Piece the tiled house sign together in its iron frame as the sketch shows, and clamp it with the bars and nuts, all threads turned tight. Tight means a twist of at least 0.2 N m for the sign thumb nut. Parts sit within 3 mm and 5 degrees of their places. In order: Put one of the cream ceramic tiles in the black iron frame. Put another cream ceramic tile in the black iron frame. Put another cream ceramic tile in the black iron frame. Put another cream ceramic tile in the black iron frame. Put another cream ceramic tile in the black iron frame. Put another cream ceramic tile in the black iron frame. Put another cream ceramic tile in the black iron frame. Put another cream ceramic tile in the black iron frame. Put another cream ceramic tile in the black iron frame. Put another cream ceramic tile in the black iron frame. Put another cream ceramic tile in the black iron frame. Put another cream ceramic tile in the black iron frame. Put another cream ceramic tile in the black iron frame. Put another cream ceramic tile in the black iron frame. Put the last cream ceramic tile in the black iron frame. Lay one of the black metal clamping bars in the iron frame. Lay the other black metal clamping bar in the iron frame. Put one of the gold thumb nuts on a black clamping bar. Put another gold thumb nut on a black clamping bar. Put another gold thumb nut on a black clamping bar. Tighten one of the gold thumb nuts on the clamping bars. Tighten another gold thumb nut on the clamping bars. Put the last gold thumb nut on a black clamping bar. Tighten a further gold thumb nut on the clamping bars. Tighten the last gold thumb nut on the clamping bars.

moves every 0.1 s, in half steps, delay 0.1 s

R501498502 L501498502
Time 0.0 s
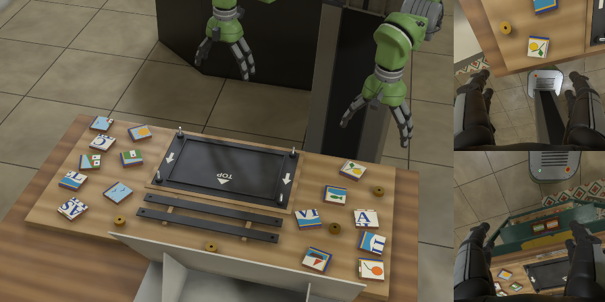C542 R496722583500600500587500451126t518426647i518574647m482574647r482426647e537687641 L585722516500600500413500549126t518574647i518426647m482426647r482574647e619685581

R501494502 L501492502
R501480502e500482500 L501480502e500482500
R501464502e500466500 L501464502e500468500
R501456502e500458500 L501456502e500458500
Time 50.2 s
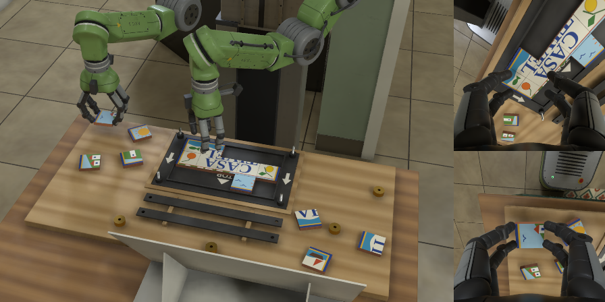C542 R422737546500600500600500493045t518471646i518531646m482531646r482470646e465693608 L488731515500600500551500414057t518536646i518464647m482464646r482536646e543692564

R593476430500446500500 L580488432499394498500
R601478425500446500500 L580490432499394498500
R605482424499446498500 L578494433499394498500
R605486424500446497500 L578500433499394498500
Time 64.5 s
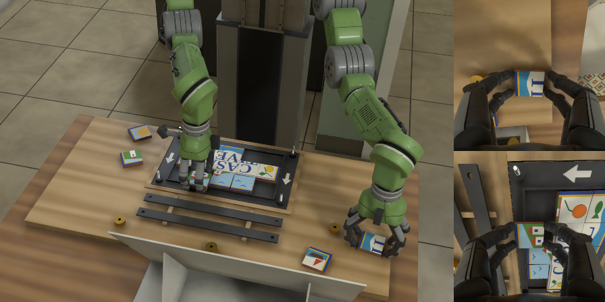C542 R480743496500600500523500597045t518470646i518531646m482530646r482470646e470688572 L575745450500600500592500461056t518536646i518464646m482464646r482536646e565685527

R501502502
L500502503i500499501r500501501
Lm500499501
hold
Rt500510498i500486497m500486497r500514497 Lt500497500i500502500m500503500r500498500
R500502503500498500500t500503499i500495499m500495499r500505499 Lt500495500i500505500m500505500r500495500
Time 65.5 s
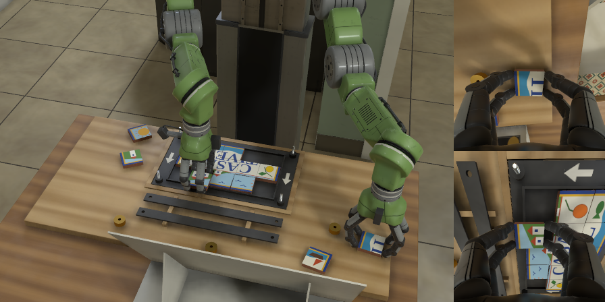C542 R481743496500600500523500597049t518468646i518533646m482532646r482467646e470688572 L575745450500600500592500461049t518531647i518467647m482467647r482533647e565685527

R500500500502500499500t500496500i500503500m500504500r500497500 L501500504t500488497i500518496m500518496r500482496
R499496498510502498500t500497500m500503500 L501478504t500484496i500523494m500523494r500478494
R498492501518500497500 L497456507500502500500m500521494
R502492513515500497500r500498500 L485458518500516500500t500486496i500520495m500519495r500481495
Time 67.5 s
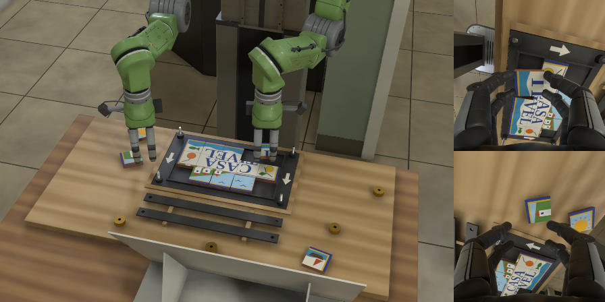C542 R443737516501600500477500597057t518464647i518537647m482536646r482464647e460685590 L518738519501600499485499401045t518530646i518469646m482469646r482530646e560696580

R461514515501484502500 L477508530501520502500
R485506506 L490504514501510502500
R495502503
L501500502501500502500
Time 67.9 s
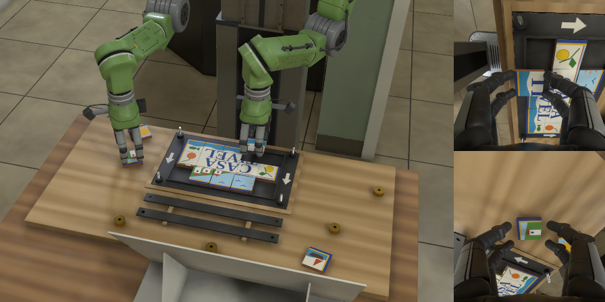C542 R438739517501600500470500596057t518464647i518537647m482536646r482464647e459686590 L515740523501600499475500403045t518530646i518469646m482469646r482530646e561696581

hold
hold
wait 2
R503498500
hold
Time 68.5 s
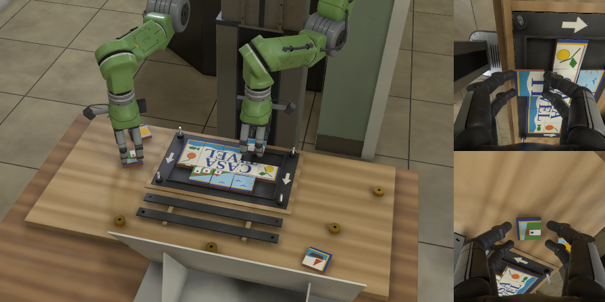C542 R438739517500600500471500596057t518464647i518537647m482536646r482464647e460686591 L515740523500600500475500403045t518530646i518469646m482469646r482530646e561696581

hold
hold
R502516503 L500500500
R502534503 L500504500500502500500
R501536502 L500512500
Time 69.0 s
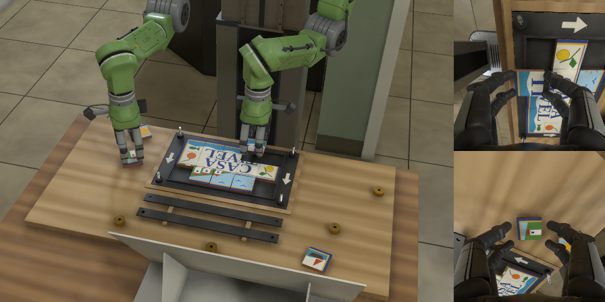C542 R438741518500600501471499596057t518464647i518537647m482536646r482464647e460687591 L515740523500600500475500403045t518530646i518469646m482469646r482530646e561697581

R500526500 L498518501
R501512502 L500514503
L500506503
R502504503r500499500
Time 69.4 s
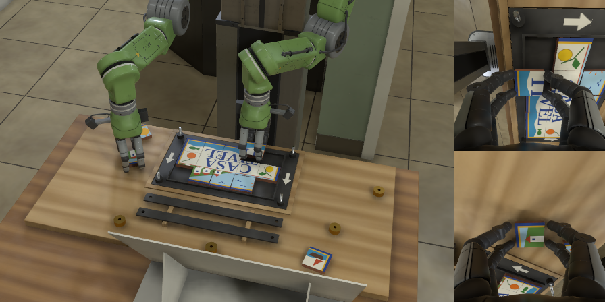C542 R438745517500600500471500596057t518464647i518537647m482536646r482464647e460688591 L515743522500600500474500403045t518530646i518469646m482469646r482530646e561697581

hold
R502504503500500500500
Ri500499500
Rt500503500i500497500m500498501r500502500 Lt500493498i500511497m500511497r500490498
Rt500506500i500495500m500495501r500505500 Lt500497499i500504499m500504499r500497499
L500500503500498500500t500501500i500499500m500499500r500501500
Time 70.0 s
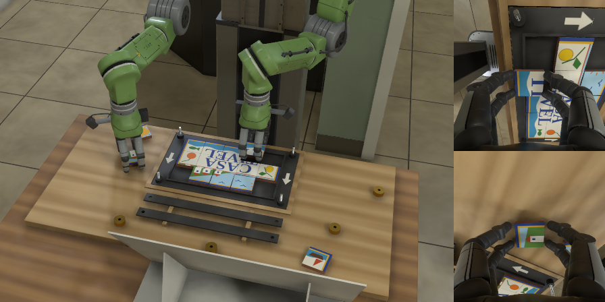C542 R438745517500600500471500596056t518465647i518537647m482535646r482464647e460688591 L514743523500600500474500403045t518530646i518469646m482469646r482530646e561697581

Rt500504500i500495500m500495500r500505500 Lt500501500m500499500r500501500
Ri500499500m500498500r500501500 L500500500500500500500t500502500i500498500m500498500r500501500
Rt500507498i500491498m500490498r500509498 L500500500t500502500i500498500m500498500r500502500
R500500503t500513497i500482496m500482496r500517496 L501498502498500501500t500504500i500496500m500496500r500504500
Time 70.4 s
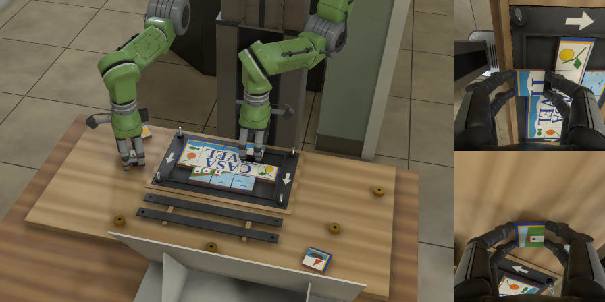C542 R438745517500600500471500596049t518469647i518534647m482534647r482468647e460688591 L514743523500600500475500403050t518532646i518467646m482467646r482532646e561698581

R500480503t500516495i500477494m500477494r500522494 L501496502490500502500t500503500
R504454499500502500500t500514496i500479495m500480495r500519495 L501494502481500504500i500498500
R520442491498514501500t500512497i500483496m500483496r500516496 L498494494485500503500t500501500
R542446480500530500500t500510498i500485497m500486497r500513497 L495496482
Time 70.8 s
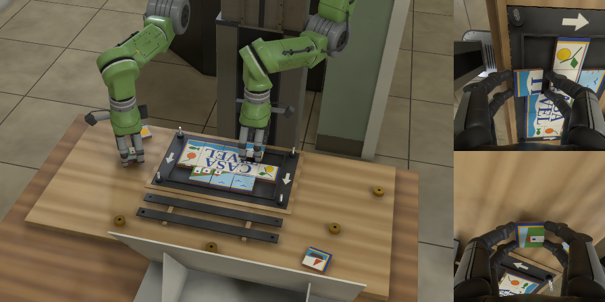C542 R439739517500600500472500596045t518471646i518532646m482531646r482471646e460686590 L514742522498600492475492404056t518535646i518464646m482464646r482536646e564698584

R572462460500540500500t500509497i500487497m500488497r500512497 L494498475498500501500
R597478440500546500500t500508498i500488498m500489498r500510498 L496500476
R610494433502548499500i500489498m500490498 L497500485
R606502438499546498500i500488498m500488498r500511498 L500496493
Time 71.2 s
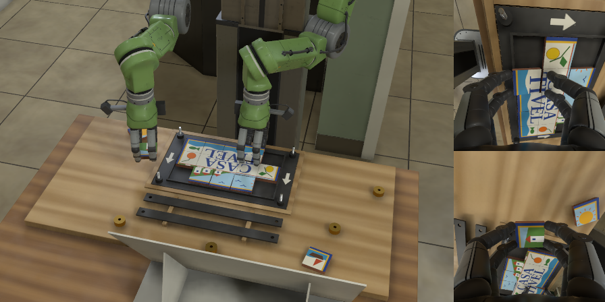C542 R455733507499600500502500600045t518471646i518532646m482531646r482470646e463685581 L513742517498600491475490404056t518536646i518464646m482464646r482536646e561699581

R576506459499536498500t500510498i500486497m500487497r500512497 L500484500504500499500
R542508480499522498500 L503470500510502498500
R515522494499510498500 L509470484510504498500
R503536500 L516478460508504497500
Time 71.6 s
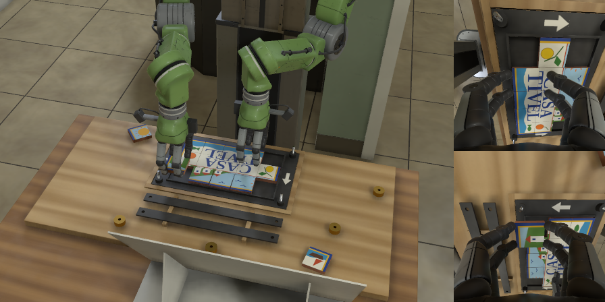C542 R469735499499600501524499597045t518471646i518532646m482532646r482470646e466686575 L513738516499600495474495404057t518536646i518463646m482463646r482536646e558697578

R497530502t500508498i500488498m500488498r500511498 L527480430506506498500
L537474406506508498500
Ri500489498m500489498r500510498 L545474393503508498500
L549476385499508498500
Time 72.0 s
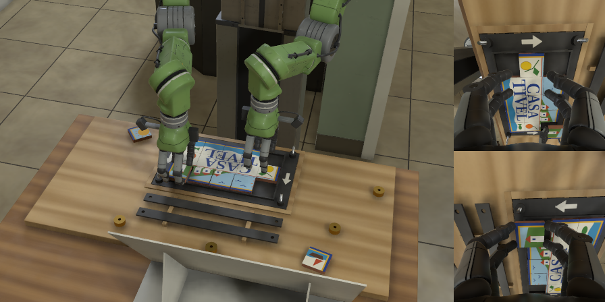C542 R468740499500600500525500597045t518471646i518532646m482532646r482470646e466687575 L520734500500600500469500405056t518536646i518463646m482463646r482536646e552692564

R502498503m500490498 L550484382497506500500
Rr500509498 L550490382497506500500
L548500384497508500500
Rt500507498 L548508381497508500500
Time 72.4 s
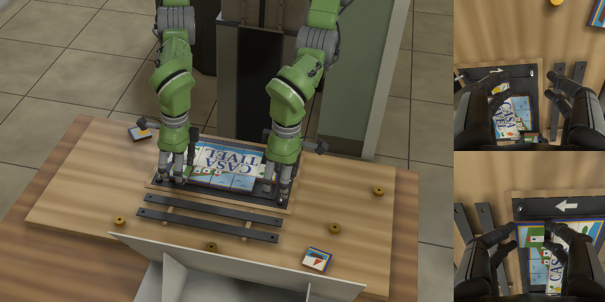C542 R469740499500600500525500597045t518471646i518532646m482532646r482470646e466687575 L530731475500600501464501407056t518536646i518464646m482463646r482536646e550687544

L548518381497508500500
L548522384497508500500
Rt500509498i500487497m500488497r500511497 L541524398496508501500
Ri500486497m500487497r500512497 L532520417496506501500
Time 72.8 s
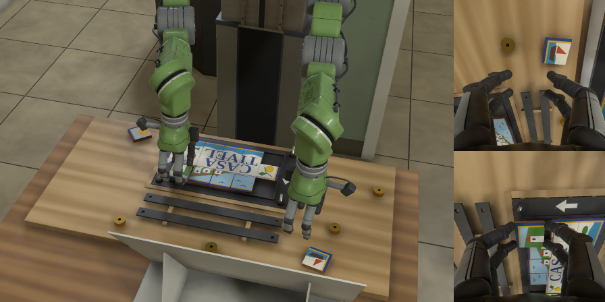C542 R469740499500600500525500597046t518471646i518532646m482532646r482470646e466687576 L540735450500600502459502409056t518536646i518464646m482463646r482536646e552678523

Rt500510498 L522514444494504499500
L512506468494504499500
L503504491496502501500
Rt500509498
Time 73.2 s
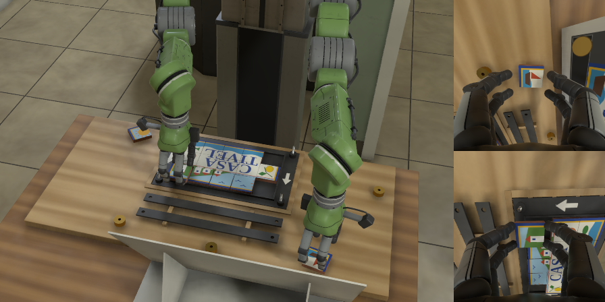C542 R469740499500600500525500597045t518471646i518532646m482531646r482470646e466687576 L545738439500600501456501410056t518536646i518464646m482463646r482536646e553673516

hold
Rt500508498i500488498m500489498r500511498
Rr500510498
hold
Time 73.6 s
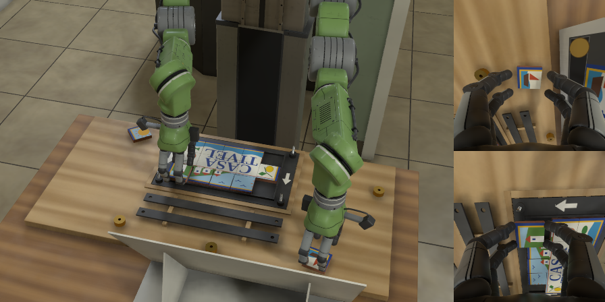C542 R469740499500600500525500597045t518471646i518532647m482532646r482470646e466687576 L545739439500600500456500410056t518536646i518464646m482463646r482536646e553673516

R498498501i500488497
R497498502 L497498502
hold
hold
hold
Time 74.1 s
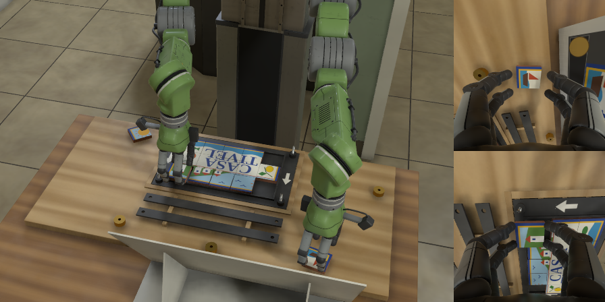C542 R468740499500600500525500597045t518471646i518532646m482532646r482470646e466687576 L544739439500600500456500410056t518536646i518464646m482463646r482536646e552673516

R498502501500498500500 L500516503
R498504501500496500500 L500532503
R498512501 L498534504
R500516503 L498524504
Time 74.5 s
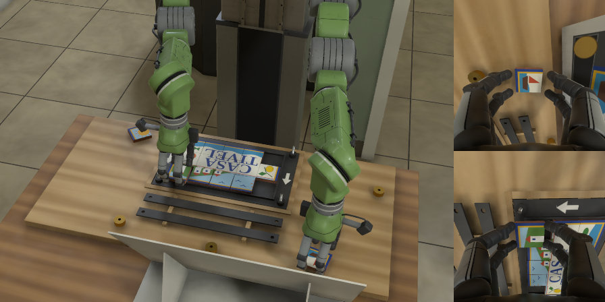C542 R468741499500600501523500597045t518471646i518532646m482532646r482470646e466688575 L544744439500600500456500410056t518536646i518464646m482463646r482536646e552674515

R500514503 L500512503
R502506503
L501502504r500501501
hold
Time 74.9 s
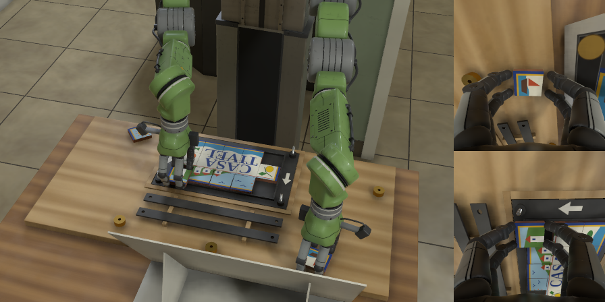C542 R469743499500600500523500597045t518471646i518532646m482531646r482470646e466688576 L544745439500600500456500410056t518536646i518464646m482463646r482536646e552674515

Li500500501m500500501
hold
Rt500507498i500490498m500491498r500509498 Lt500498500i500503500m500503500r500498500
Rt500502500i500497500m500497500r500503500 Lt500495500i500505500m500505500r500495500
Rt500499500i500501500m500501500r500499500
Rt500499500i500501500m500501500r500499500 Lt500495500i500505500m500505500r500495500
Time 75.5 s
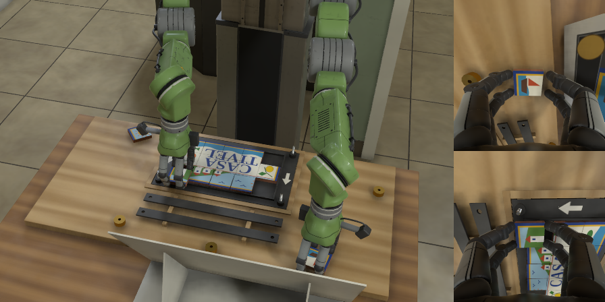C542 R469743499500600500523500597047t518470647i518533646m482532647r482469646e466688576 L544745439500600500456500410050t518532646i518466647m482466647r482534647e552674515

Rt500498500i500502500m500502500r500498500 Lt500499500i500502500m500502500r500498500
Rt500498500i500502500m500502500r500498500 Lt500495499i500508498m500508498r500492498
R500500500t500496500i500504500m500504500r500496500 L501500504t500490497i500517496m500517496r500484496
R499496498509500499500t500496500i500503500m500503500 L501478504t500485496i500523494m500523494r500478494
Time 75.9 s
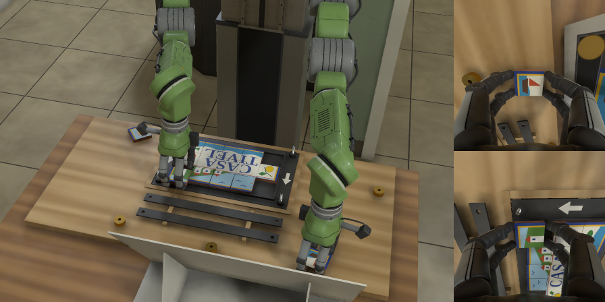C542 R469743499500600500523500597052t518467647i518535646m482535647r482467646e466688576 L544745439500600500456500410046t518530646i518468646m482469646r482531646e552674515

R498492501518500495500i500501500m500502500r500497500 L500456507t500485496m500521495r500480495
R502492513514500495500t500498500 L494456523500498500500m500520495
R507496527 L489468547500494500500i500520495
R507498531 L482470579500492500500
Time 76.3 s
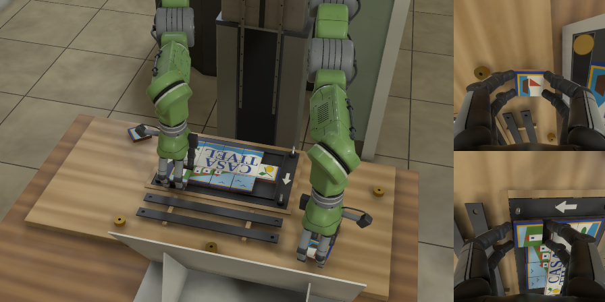C542 R469743501503600509523490597057t518464647i518536646m482536647r482464646e466686573 L543738443500600500457500409045t518530646i518469646m482470646r482530646e552677521

R505496528 L479466603500492500500
R502498520 L475466618502494499500
R501496509 L471470623503492498500
R500486503496500501500 L469478624504492499500
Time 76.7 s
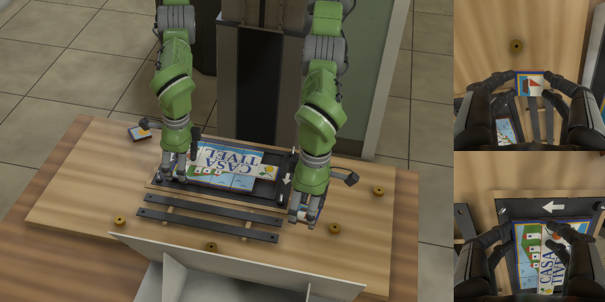C542 R470742505502600509523491597057t518464647i518536646m482536647r482464646e466687576 L538731466500600498463498407045t518530646i518469646m482470646r482530646e552686541

R498470501491500504500 L471486625503492500500
R500462503491500504500 L472492627503492500500
R499462506492506503500 L473500629504492499500
R491472516494534502500 L473510629504492499500e520508598
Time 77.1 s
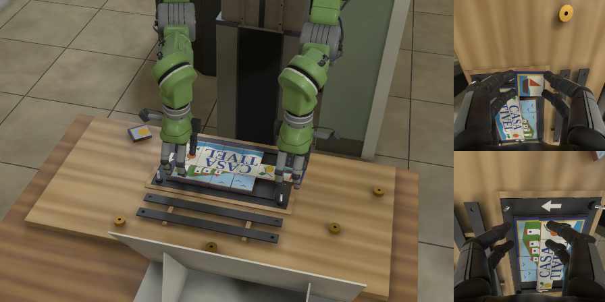C542 R470735505500600503525497597057t518464647i518536646m482536647r482464646e466686579 L532729492500600498468498405045t518530646i518469646m482470646r482530646e554690564

R481482525494566502500 L472518624503492500500e528506595
R468488542497592502500 L476520609503492500500
R457486554500606500500 L481518591503494500500
R450486562500610500500 L486514564503494500500
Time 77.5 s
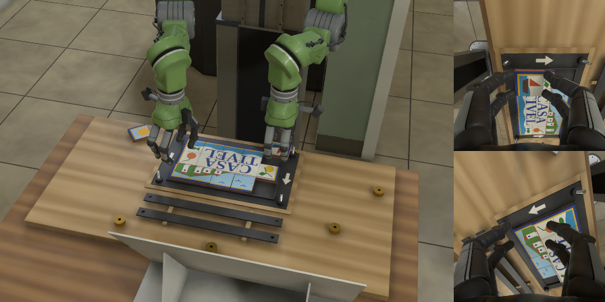C542 R464731513500600499576500565057t518464647i518536646m482536647r482464646e464689587 L528733515500600499473499404045t518530646i518469646m482470646r482530646e561692582

R446492567502610499500 L493512539
R443502569502612499500e496506557 L495526518
R443510569503612500500e500508559 L497538507e502508503
R444520571503612500500 L500528503
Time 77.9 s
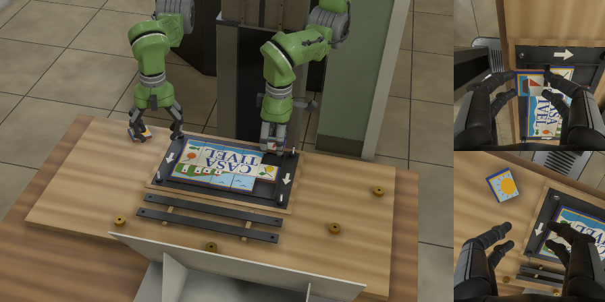C542 R452731527500600499599499489057t518464647i518536646m482536647r482464646e463692600 L526738520500600500475500403045t518530646i518469646m482470646r482530646e563694585

R446526569501610502500 L501510502
R453530562501610502500
R461526549503606500500
R472520534502580499500
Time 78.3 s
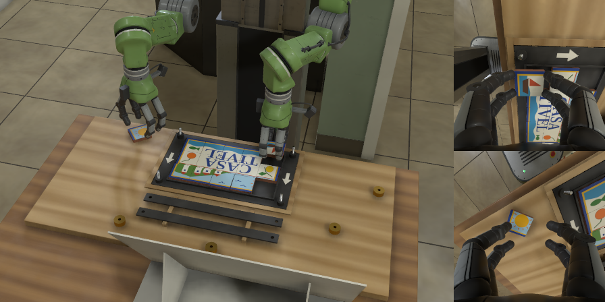C542 R442737539500600500561500421057t518464647i518536646m482536647r482464646e465697609 L526739520500600500475500403045t518530646i518469646m482470646r482530646e563694586

R485512520500548500500
R494506509501522502500
hold
hold
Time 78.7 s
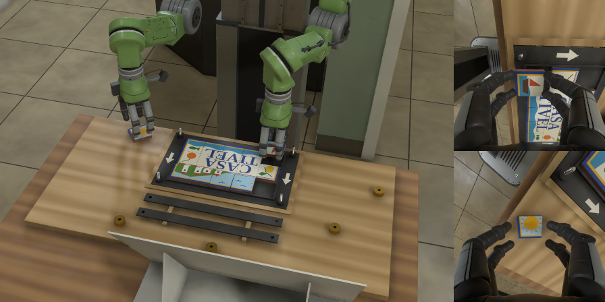C542 R440739542500600500542500409057t518464647i518536646m482536647r482464646e466699611 L526739520500600500475500403045t518530646i518469646m482470646r482530646e563694586

R501498502
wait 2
L502498503
L504500502
hold
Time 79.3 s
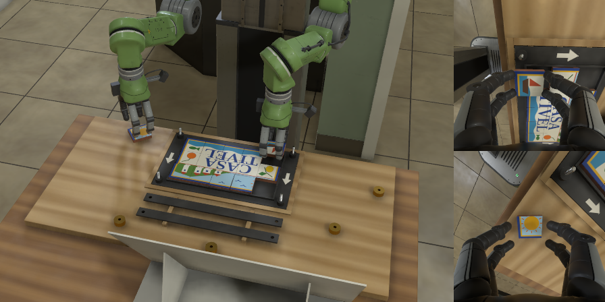C542 R440739542500600500542500409057t518464647i518536646m482536647r482464646e466699611 L527739520500600500475500403045t518530646i518469646m482470646r482530646e563694586

hold
hold
R501516502 L500502500
R501534502 L502506499
R501536502 L502514499
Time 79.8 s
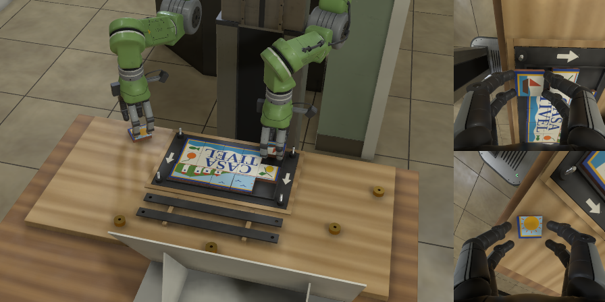C542 R440741542500600500542500409057t518464647i518536646m482536647r482464646e466700611 L527740520500600500475500403045t518530646i518469646m482470646r482530646e563694586

R501526502 L500518500
R501514502 L497514502
hold
R500502503500502500500
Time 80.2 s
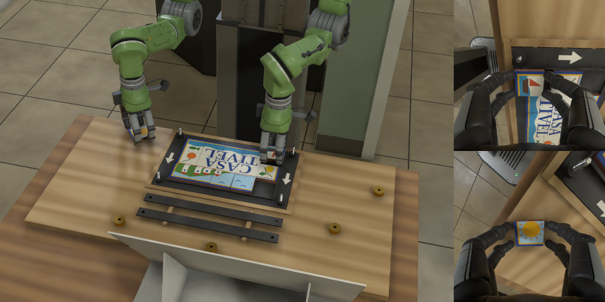C542 R440745542500600500542500409056t518464647i518536646m482536646r482464646e466701612 L526743519500600500475500403045t518530646i518469646m482470646r482530646e563695586

Ri500501500 L500502503
Ri500501501r500499501
R501502502
Rt500503500i500498501m500498501r500502501 Lt500489497i500515497m500514497r500486497
Rt500505500i500495500m500495500r500505500 Lt500496499i500505499m500505499r500495499
